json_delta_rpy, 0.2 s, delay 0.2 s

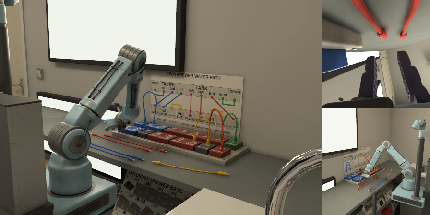R 526 263 52, 11 78 -61, -99 14 0, 27. Base. Camera -575 -856 474, 79 58 -19, 59 -81 2

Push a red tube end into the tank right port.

{"arm": {"position": {"x": 0.5, "y": 10.5, "z": -16.0}, "rotation": {"roll": -0.3, "pitch": -0.2, "yaw": 0.0}, "grip": 0.37}}
